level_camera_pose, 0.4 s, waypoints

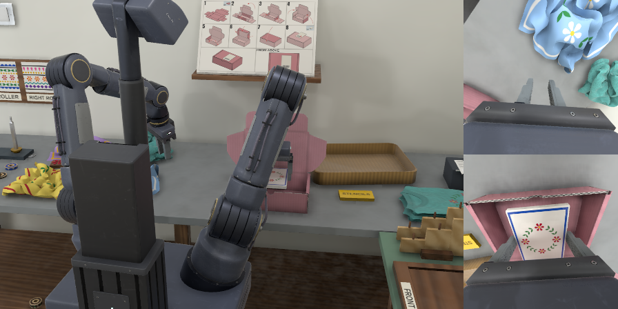R 124 710 1501, 4 98 20, -99 1 15, 98. L -228 664 1584, 6 97 23, -61 -15 78, 30. Base. Camera 801, 0 39 92, 100 1 0
R531678625504598520401501515098 L443666646506597523439485578030 B500500500

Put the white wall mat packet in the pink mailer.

R531690625504598520401501516096
